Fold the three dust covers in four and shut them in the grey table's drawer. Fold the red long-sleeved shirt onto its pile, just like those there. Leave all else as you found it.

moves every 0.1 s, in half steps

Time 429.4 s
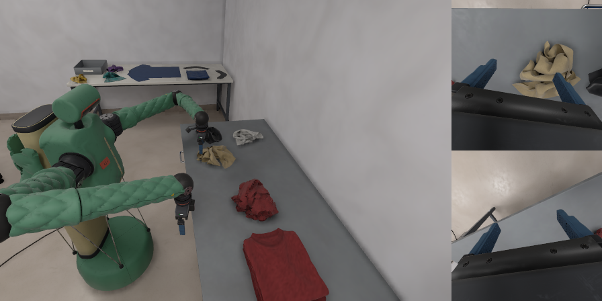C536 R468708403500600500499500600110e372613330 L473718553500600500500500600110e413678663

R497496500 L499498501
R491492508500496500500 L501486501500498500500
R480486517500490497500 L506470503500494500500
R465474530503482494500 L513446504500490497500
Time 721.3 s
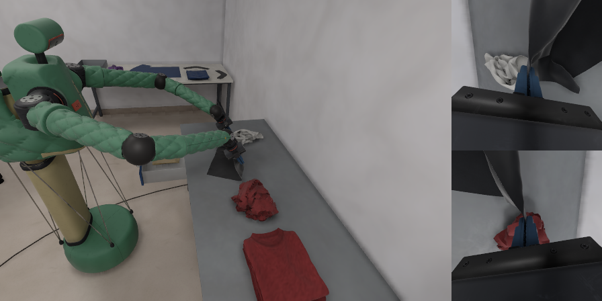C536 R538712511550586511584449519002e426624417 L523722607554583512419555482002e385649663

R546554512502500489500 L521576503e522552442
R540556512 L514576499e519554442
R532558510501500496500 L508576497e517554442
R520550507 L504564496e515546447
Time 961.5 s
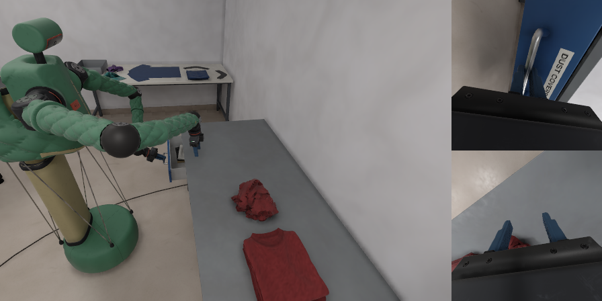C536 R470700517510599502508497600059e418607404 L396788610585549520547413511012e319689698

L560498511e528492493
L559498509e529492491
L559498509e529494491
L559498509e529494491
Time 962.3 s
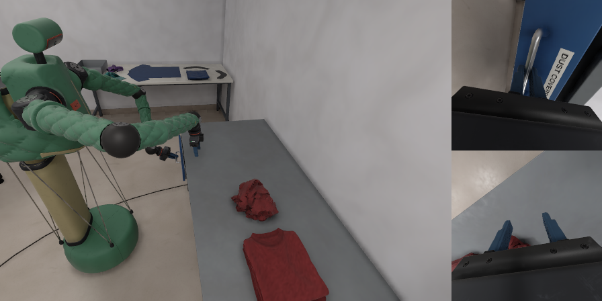C536 R470700517510599502508497600059e418607404 L419788615585549520547413511012e328686696

L534498504
L526498501
L521498500
L518498500
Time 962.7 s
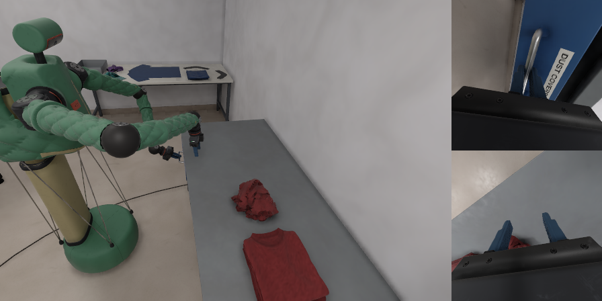C536 R470700517510599502508497600059e418607404 L424788616585548520547413511012e330685695

L517498499
L513498498
L510498498
L508498497
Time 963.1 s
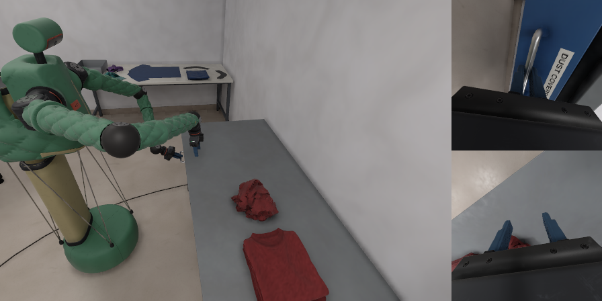C536 R470700517510599502508497600059e418607404 L426788617585548520547413511012e331685694

hold
L508498497
hold
hold
L507498498501502499520
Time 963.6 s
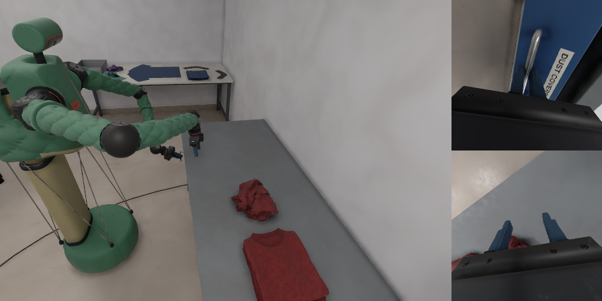C536 R470700517510599502508497600059e418607404 L426788617585548520547413511012e331685694

L504496498
L497492497
L480488495
L466482493e495494506
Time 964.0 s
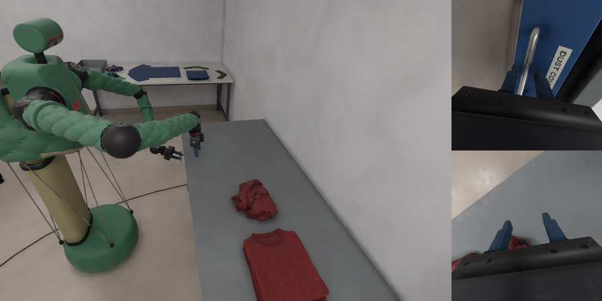C536 R471700517510600502508497600059e418607404 L425786616586548519547412510032e331685695

L458476492e493492507
L457474491e489494509
L458476490e488498508
L465480491e492498506
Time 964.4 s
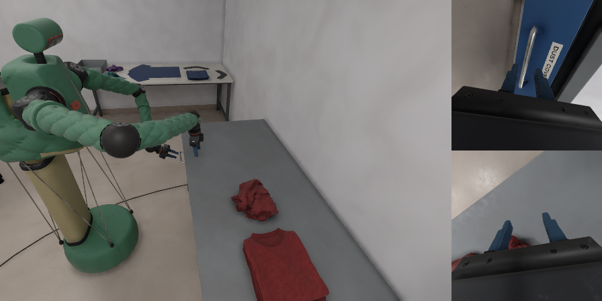C536 R470700517510599502508497600059e418607404 L418782614586548519547412510032e327683697

L473484494e495498503
hold
L494496497
hold
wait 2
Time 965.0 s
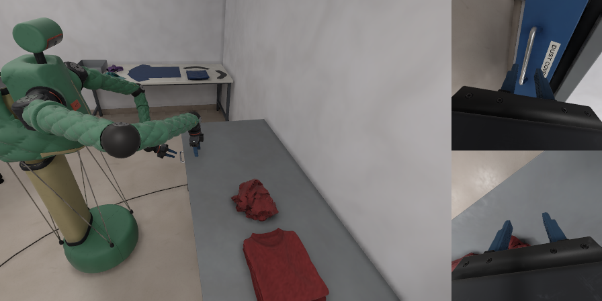C536 R470700517510599502508497600059e418607404 L415781614586548519547412510032e326683698

L495478503495498503500
L491458508489494506503
L487434512484488509500e484462526
L484418515479486511505e481450534
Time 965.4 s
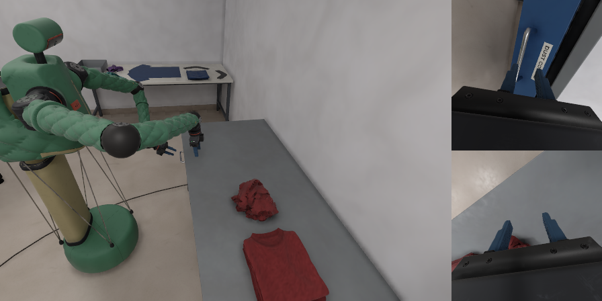C536 R470700517510599502508497600059e418607404 L413774615583553520550415518035e323678702

L485406516477486511500e475442537
L483408517475486513500e472442534
L484406515475484513500e474440533
L484410515477484514504
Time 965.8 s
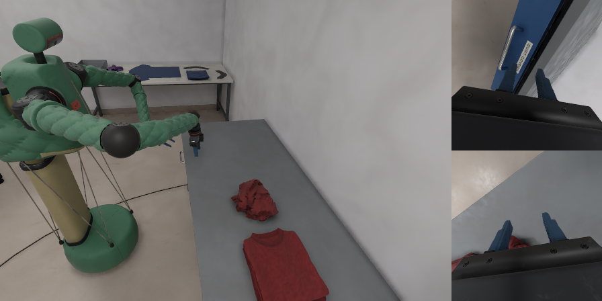C536 R470700517510599502508497600059e418607404 L410755619576563518554425538037e316666710

L494416513477482514500
L503420511477480514500
L516432506478478513500
L526440504481474512500e527474500
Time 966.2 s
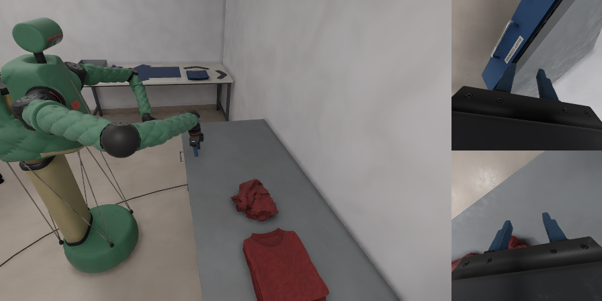C536 R470700517510599502508497600059e418607404 L410740621567573516554438556041e313657714

L534442504481472512500e537476495
L537444501481472512503e538480494
L536444502481472512500e536480492
L533446500481472512500e536482492
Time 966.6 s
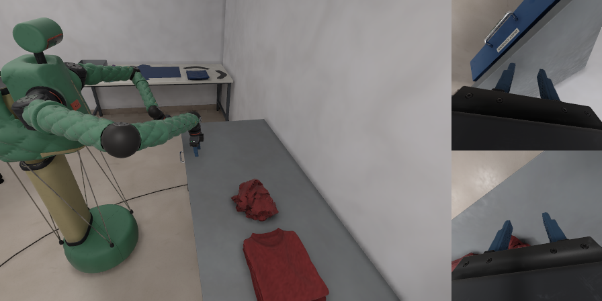C536 R471700517510600502508497600059e418607404 L417729622556581518546451574044e318653713

L534442501479472511500e534482492
L534446501479472511503e535484491
L536444502481472512500
L535444499481474512500
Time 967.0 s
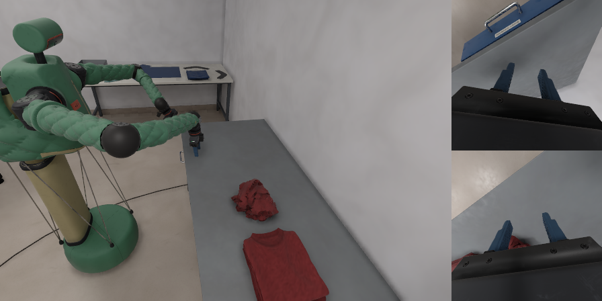C536 R470700517510599502508497600059e418607404 L425718622546587516533466588047e324648712

L534446498481474512500
L534444498479472511500
L533444500481472512500
L533446500481474512503
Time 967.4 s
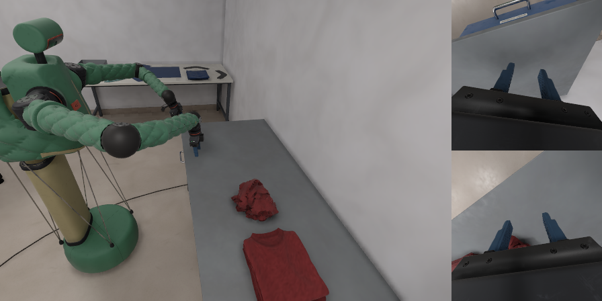C536 R470700517510599502508497600059e418607404 L432707622535593511518482597047e329646711

L528452498484478509500
L520464499488484508500e525492490
L508480500e518496492
L501492499499498501500e514500494
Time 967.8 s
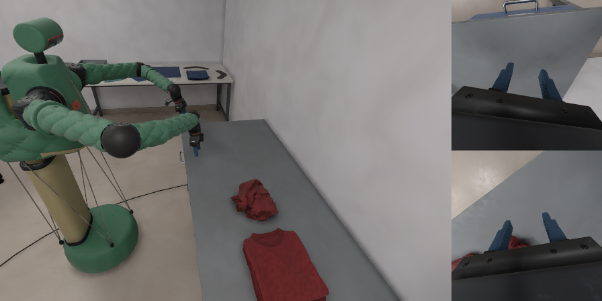C536 R471700517510599502508497600059e418606404 L437700622529596506507491599050e332643709

Le511506494
hold
hold
hold
hold
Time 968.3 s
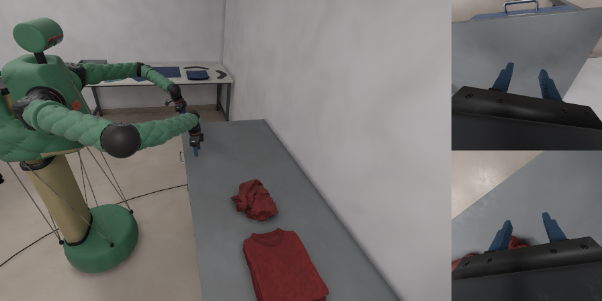C536 R470700517510599502508497600059e418607404 L437700622529596506507491599050e333643709

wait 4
B500499500
B503496500
B508491500
B513486500
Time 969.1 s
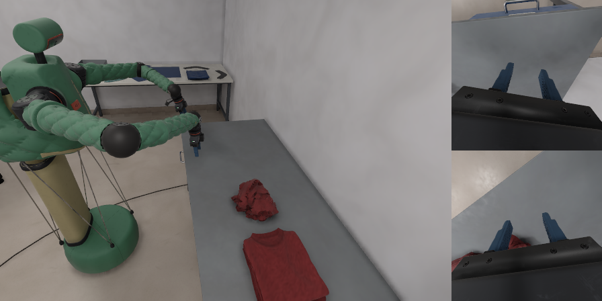C536 R471700516510599502508497600059e420607403 L438700621529596506507491599050e334643708

B517481500
L503498494 B521476500
B525472500
B527470500
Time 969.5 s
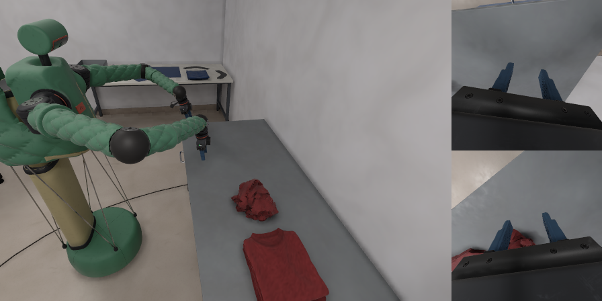C536 R482700508510600502508497600059e430607395 L448700614529596506507491599050e345643701

B529467500
B531465500
B531465500
B532464500
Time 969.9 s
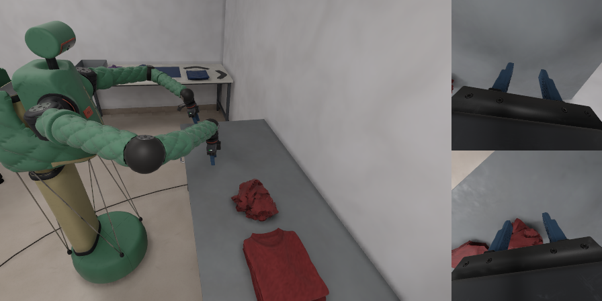C536 R497700498510599502508497600059e445607385 L463700603529596506507491599050e359643690

B531465500
B531466500
B528469500
B525472500
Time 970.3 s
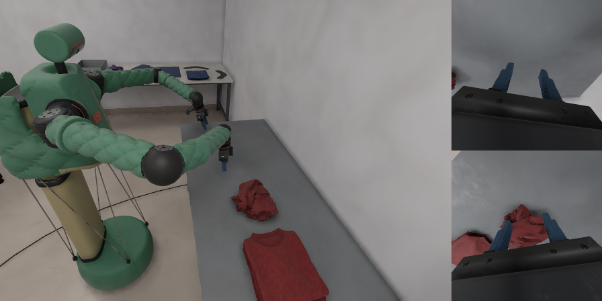C536 R512700487510600503508497600059e460607374 L478700592528596507507491599050e374643679

B522476500
B519479500
B514484500
B510489500
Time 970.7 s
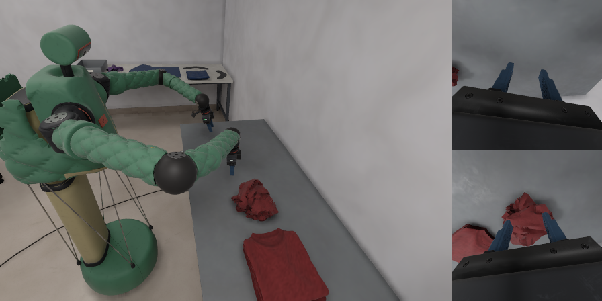C536 R522700480510599503508497600059e469606367 L488700585528596507507491599050e383643673

B505494500
hold
hold
hold
